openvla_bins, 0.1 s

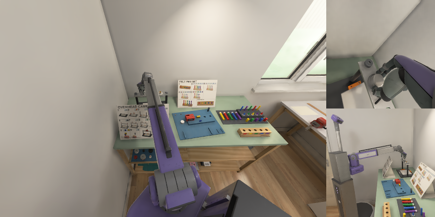R -205 -159 1059, 0 72 69, -63 -54 56, 32, tips 15 21 122, 25 68 124, 6 68 123, -7 28 65, -17 31 57. Base. Head -49 44. Camera 1667, 0 -72 -69

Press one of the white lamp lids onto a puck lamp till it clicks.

128 128 128 128 128 128 101 128 126 128 128 131 128 128 130 128 128 128 128 128 128 128 128 128 128 128 128
